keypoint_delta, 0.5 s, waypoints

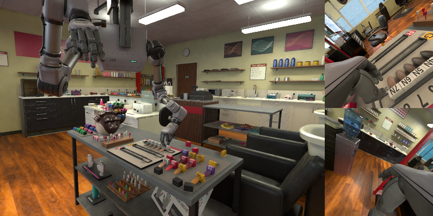R -204 -72 541, 14 99 0, 47 -7 -88, 96, tips 15 -12 123, 26 105 124, 5 106 125, -16 106 122, -40 102 103. L 29 364 1068, -2 100 0, 73 2 68, 18, tips 15 -30 124, 22 -63 125, 5 -63 125, -12 -42 57, -28 -39 52. Base. Camera 431, 0 13 99, 100 -1 0

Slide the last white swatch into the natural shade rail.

R500500499 L495505347513500514497501490t500506501i501493500m500492500r500501507l500502507 B500500500
